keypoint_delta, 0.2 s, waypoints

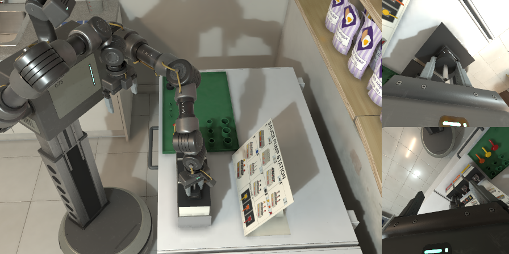R -236 892 944, 0 100 0, 58 0 82, 110. L 14 1234 797, 0 100 0, -84 0 -54, 45. Base. Camera 1434, 0 74 67, 100 0 0

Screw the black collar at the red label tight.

R500500500 L499500499498501531507500469 B500500500
